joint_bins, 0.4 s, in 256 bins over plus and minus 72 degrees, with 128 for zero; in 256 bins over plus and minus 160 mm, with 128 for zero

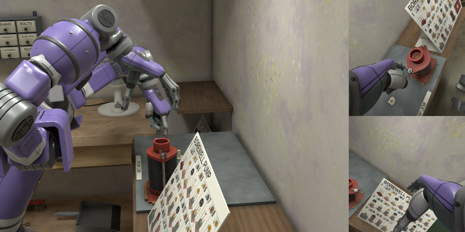R joints 35 121 50 115 117 -88 46, 379 -243 393, 0 0 -100, 100 0 0, 96, tips 15 -12 123, 21 106 124, 4 106 125, -13 107 122. L joints 144 51 -83 127 101 -89 47, 391 119 193, -30 17 -94, -81 47 34, 0, tips 33 -78 95, 27 -107 122, 5 -40 64, -10 -37 59. Torso joints 306. Base. Camera 344 -1233 707, 9 94 -33, 99 -10 -3

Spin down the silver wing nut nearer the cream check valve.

128 128 128 128 128 128 128 255 128 128 128 128 128 128 128 128 128 128 128 128 128 128 128 128 128 128 128 1 128 128 128 128 126 128 128 128 128 128 128 128 128 128 128 128
